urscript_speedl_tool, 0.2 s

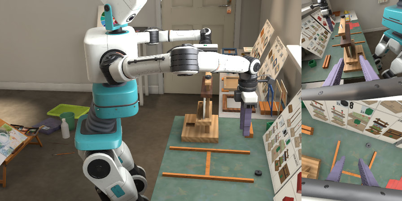R 335 642 1214, 0 100 0, -4 0 -100, 44. L 249 559 1718, -14 50 -85, -99 0 17, 50. Base. Camera 796, -2 38 92, 100 4 0

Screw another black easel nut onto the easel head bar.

speedl(in_tool([0.071, 0.137, 0.158, 0.01, -0.03, -0.69]), a=5) # right
rq_move(167) # right
speedl(in_tool([0.000, 0.000, 0.000, 0.00, 0.00, 0.00]), a=5) # left
rq_move(155) # left
set_base([0.000, 0.000, 0.00])
